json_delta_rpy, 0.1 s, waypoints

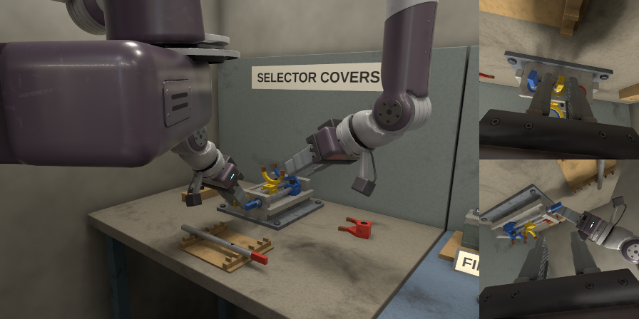R 374 -341 172, 58 60 -55, -64 75 16, 36. L 494 -204 59, 53 -39 -76, 59 81 0, 24. Camera -311 -296 345, 97 10 -22, 11 -99 -1

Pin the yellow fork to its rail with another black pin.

{"right": {"position": {"x": 75.9, "y": 88.7, "z": -17.8}, "rotation": {"roll": -4.4, "pitch": 1.2, "yaw": -17.9}}, "left": {"position": {"x": -15.9, "y": 36.6, "z": 42.5}, "rotation": {"roll": -0.3, "pitch": 0.1, "yaw": 0.0}}}
